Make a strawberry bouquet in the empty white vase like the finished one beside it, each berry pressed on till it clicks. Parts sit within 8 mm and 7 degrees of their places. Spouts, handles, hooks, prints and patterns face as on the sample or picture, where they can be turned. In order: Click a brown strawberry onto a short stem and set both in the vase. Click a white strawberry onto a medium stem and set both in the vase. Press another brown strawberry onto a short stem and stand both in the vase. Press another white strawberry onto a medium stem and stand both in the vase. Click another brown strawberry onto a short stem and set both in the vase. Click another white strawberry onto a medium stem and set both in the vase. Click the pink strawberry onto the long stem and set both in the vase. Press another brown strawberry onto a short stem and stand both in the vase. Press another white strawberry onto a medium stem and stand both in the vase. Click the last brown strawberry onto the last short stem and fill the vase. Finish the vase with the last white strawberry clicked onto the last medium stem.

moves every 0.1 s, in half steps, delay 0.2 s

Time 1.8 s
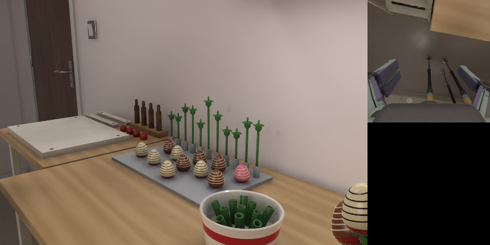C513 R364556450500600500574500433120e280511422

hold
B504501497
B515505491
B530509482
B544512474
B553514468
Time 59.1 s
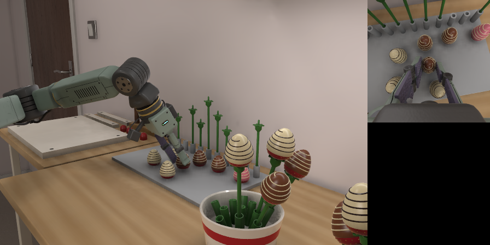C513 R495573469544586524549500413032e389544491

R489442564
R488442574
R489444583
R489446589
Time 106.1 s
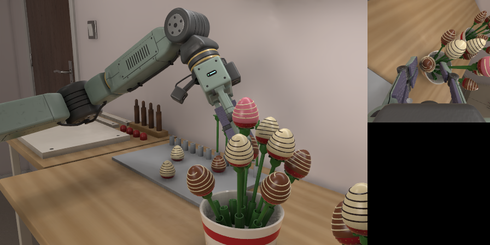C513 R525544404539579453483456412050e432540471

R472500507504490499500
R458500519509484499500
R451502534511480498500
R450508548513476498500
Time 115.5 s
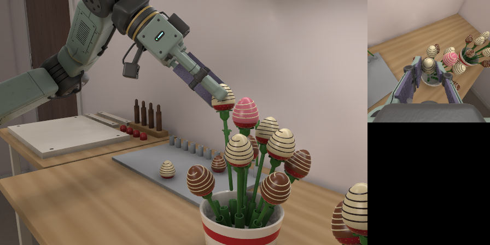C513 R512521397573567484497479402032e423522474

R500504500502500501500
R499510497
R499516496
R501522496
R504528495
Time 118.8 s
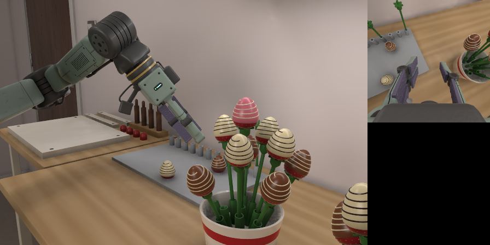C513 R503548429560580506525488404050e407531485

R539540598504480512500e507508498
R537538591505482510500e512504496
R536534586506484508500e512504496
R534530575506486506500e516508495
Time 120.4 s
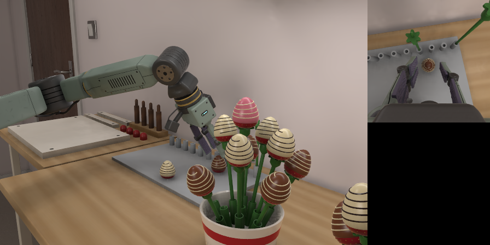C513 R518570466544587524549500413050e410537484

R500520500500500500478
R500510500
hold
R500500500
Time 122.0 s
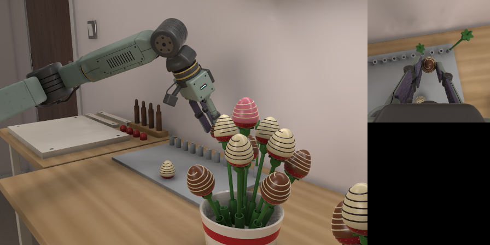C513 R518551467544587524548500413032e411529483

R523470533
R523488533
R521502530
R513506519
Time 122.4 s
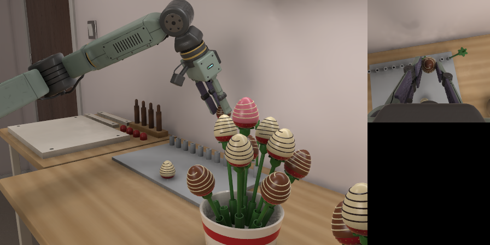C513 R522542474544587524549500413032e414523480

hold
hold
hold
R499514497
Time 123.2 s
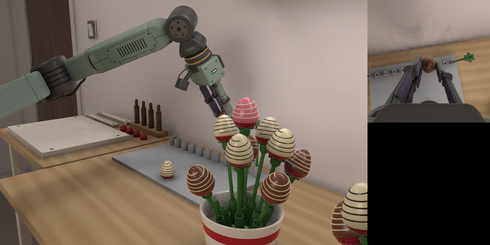C513 R524547477544587524549500413032e415525480

R500524500
R499522502
R499522502
R500528500
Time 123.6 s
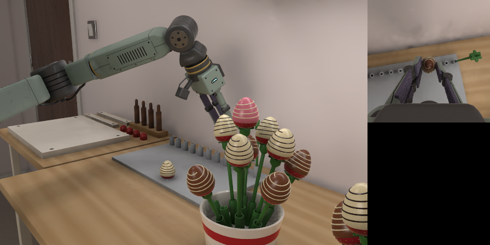C513 R525551477544586524549500413032e414528481

R502532501
R501532503496500505500e501520503
hold
hold
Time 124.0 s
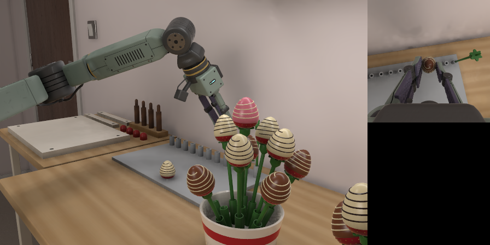C513 R524552476546585525549500413031e413528482

R504532501
hold
hold
hold
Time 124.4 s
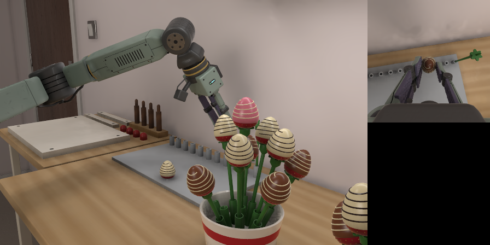C513 R524552476546585525549499413031e413529482

hold
hold
R503508503
R503484503
R503458503
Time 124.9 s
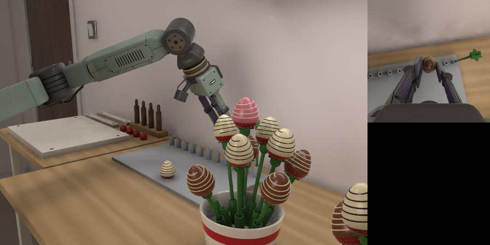C513 R524552476546585524549499413031e413530482

R500436500
R497438497501500496500
R494450492500500494500
R481460475497500490500
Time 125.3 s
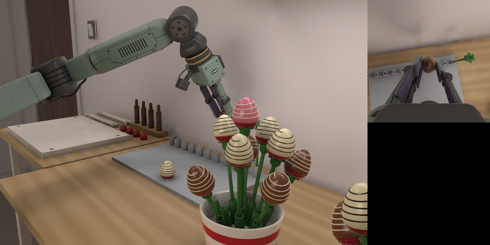C513 R524544477544587523549499413031e415524479

R467468455494500487500e471504516
R457474441492500487500
R453480433490502486500
R452482425490502486500
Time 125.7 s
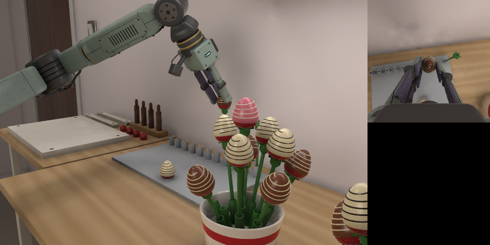C513 R521535471550584522548494413031e411522481

R448482417489500488500
R451484414489500488500
R456486411489502488500e492510506
R461492411489502490500
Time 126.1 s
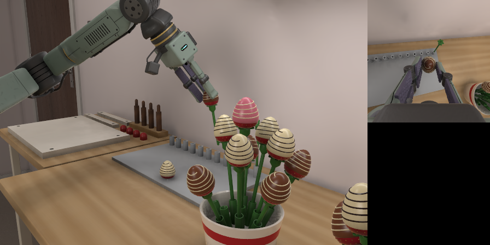C513 R510530455559579516547483413031e403523484

R465496410489500490500
R470498408491500490500
R473500406492500491500
R480506411494502494500
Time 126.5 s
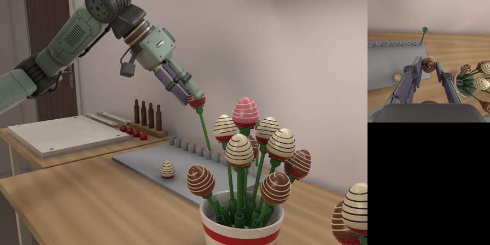C513 R501528437566575510545473415031e402524485

R485508413494502494500
R488510416494500494500e539488479
R492510419496500494500e542486476
R496512425497502495500e541482474
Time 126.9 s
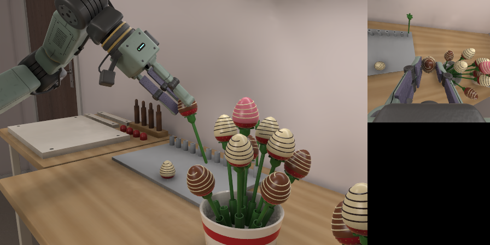C513 R496529417570571507543466416031e407520482

R497512434497502497500e538484475
R498512444497500497500
R499510460
R499506477
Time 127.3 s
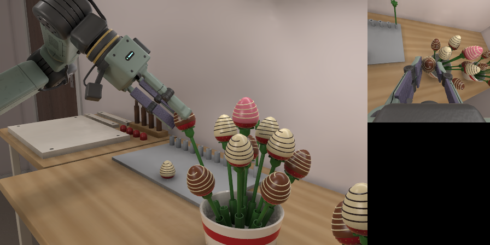C513 R495531400573569505541462417031e416517477

hold
hold
hold
hold
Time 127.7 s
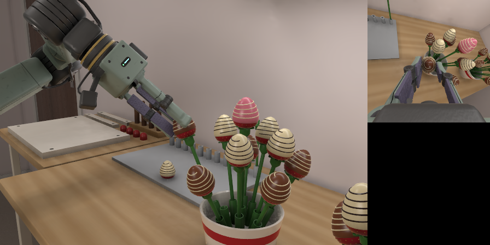C513 R495533395573568505541461417031e420515474

R501506498499500497500
R504514495
R506518496499500497500
R506520494
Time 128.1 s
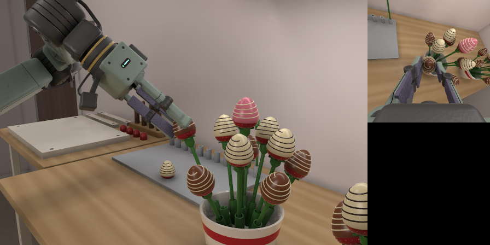C513 R495534395574567504541460418031e419515474

R509524492
R513528492
R513530492
R511528493
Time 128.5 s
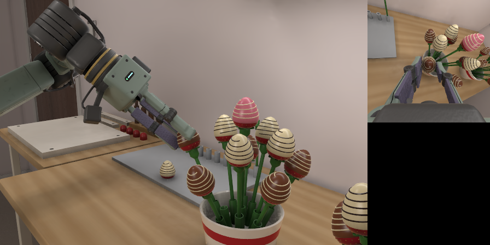C513 R497539393574567504540460418031e421517474

R508522494
R506516496
hold
hold
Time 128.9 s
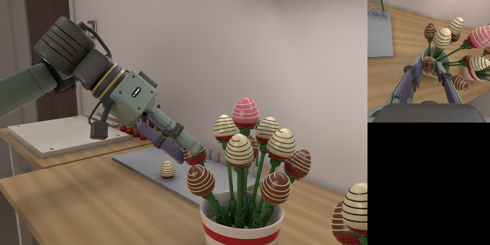C513 R499544392574567504540460418031e423519473

hold
R500500500500500500519
hold
hold
hold
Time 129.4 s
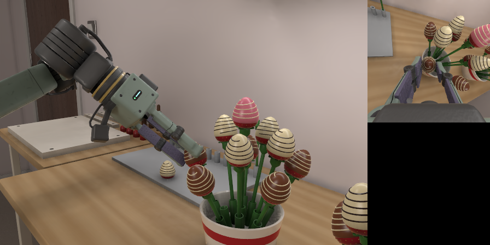C513 R499545392574567504540460418031e423519473

hold
hold
R493492502502500501500
R479478506
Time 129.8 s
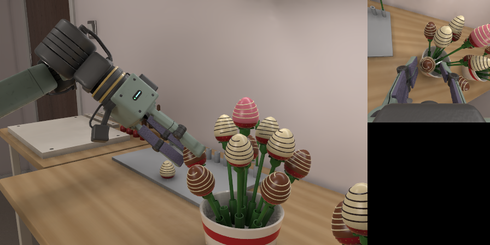C513 R499545392574567504540460418050e423519473

R466468512503498503500e487486502
R460466518507496504500
R462476531509494505500
R467488548510494508500
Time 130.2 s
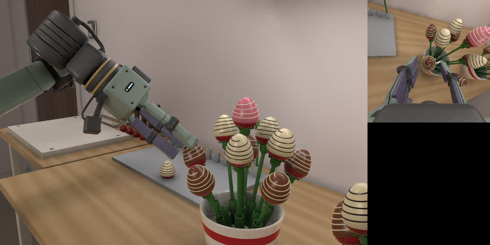C513 R494540393573568506542462417050e420516474

R474504563512494508500
R481518576512492508500
R486530586511490510500e451522532
R488538593513490511500e449528531
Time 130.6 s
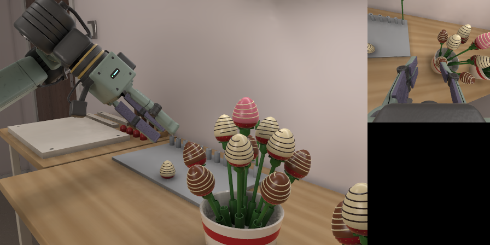C513 R488538403570570513546470417050e414514477

R492546599513492511500
R494548597514492509500
R496552598514490509500
R498552594514490509500
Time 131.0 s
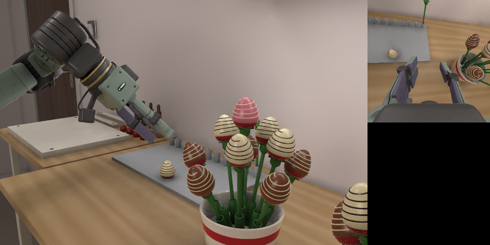C513 R485546422564573524553481418050e402520484

R499552590511492510500
R500546582510492508500
R502540570511494506500e474518508
R502534556509494505500e483516507
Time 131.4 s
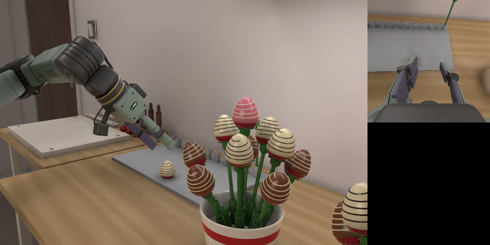C513 R485557443557575535559493420050e390525488

R502522537505496504500
R501508515
hold
hold
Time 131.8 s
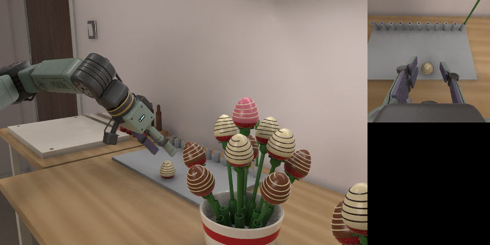C513 R485564456552574542563500422050e386528490

R500522500
R500542500
R500550500
R498544499
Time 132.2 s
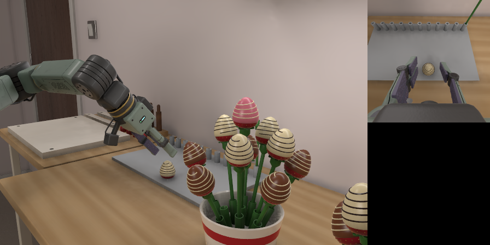C513 R485566456552574542563500422050e386529490

R498532499
R500518500500500500477
R500508500
R500504500
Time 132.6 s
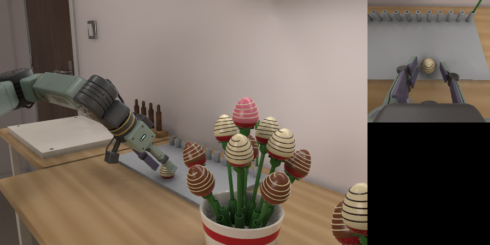C513 R485576456552574542563500422051e386533490

hold
hold
hold
hold
